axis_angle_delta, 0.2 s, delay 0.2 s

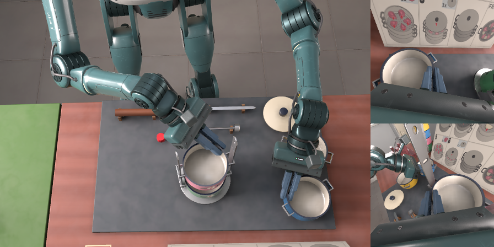R 563 90 146, 52 63 -58, 77 -64 -1, 7. L 675 243 52, 68 -29 -68, -39 -92 0, 6. Base. Camera 841 1 1004, -38 3 -93, 15 99 -3

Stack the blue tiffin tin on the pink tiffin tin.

right position: 0.0 0.0 -4.5; rotation: -0.57 -0.77 -0.30 0.1; gripper: 0.0
left position: -0.9 -1.8 6.6; rotation: 0.34 0.20 -0.92 1.9; gripper: 0.0
base: 0.0 0.0 0.0
